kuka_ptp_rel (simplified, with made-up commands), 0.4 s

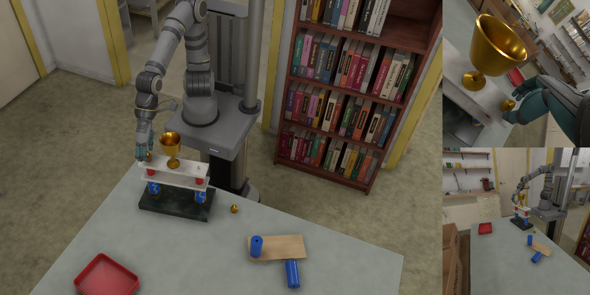R joints -26 -18 -28 130 -2 30 -11, 419 1 1027, 0 0 -100, 99 15 0, 33, tips 13 16 105, 18 62 105, 4 62 105. Torso joints 530. Base. Camera 1100 560 1954, -63 -28 -73, -41 91 0

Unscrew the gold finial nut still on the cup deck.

PTP_REL {A1 8.35, A2 1.43, A3 10.24, A4 2.66, A5 -8.71, A6 -3.17, A7 18.38}
